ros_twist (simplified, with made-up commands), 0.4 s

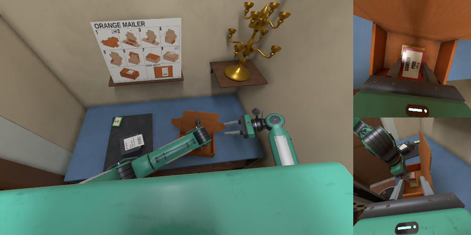R 445 -301 1091, 18 87 -46, 98 -20 0, 45. L 440 -156 949, 27 -5 -96, -20 -98 -1, 58. Base. Head -5 56. Camera 125 -9 1703, 56 -5 -83, -8 -100 0

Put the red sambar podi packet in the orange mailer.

right_twist: {linear: {x: 0.000, y: 0.000, z: 0.000}, angular: {x: 0.00, y: 0.00, z: 0.00}}
right_gripper: {position: 0.045}
left_twist: {linear: {x: 0.043, y: -0.011, z: -0.122}, angular: {x: 0.00, y: -0.01, z: 0.00}}
left_gripper: {position: 0.046}
cmd_vel: {linear: {x: 0.000, y: 0.000}, angular: {z: 0.000}}
head: {pan: 0.00, tilt: 0.00}
